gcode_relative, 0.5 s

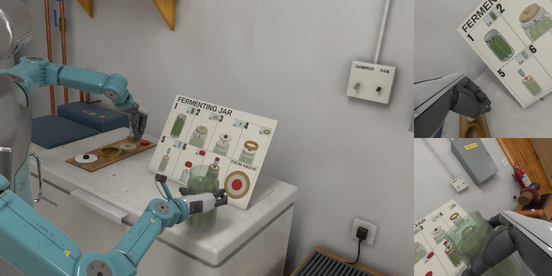R 586 96 105, 25 95 -20, 97 -26 0, 96, tips 15 -12 123, 21 106 124, 4 106 125. L 436 512 126, 0 0 -100, -67 -74 0, 0, tips 15 -42 124, 21 -51 126, 4 -50 125. Base. Camera 318 -948 667, 23 91 -35, 97 -23 7

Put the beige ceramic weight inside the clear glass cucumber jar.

T2 G91 G1 X-21.4 Y84.4 Z-23.7 A-0.1 B0.1 C7.5 S26.3
T2 M100 (thumb) -1.1 20.6 1.6
T2 M100 (index) 0.8 -19.7 2.4
T2 M100 (middle) -0.1 -18.3 1.2
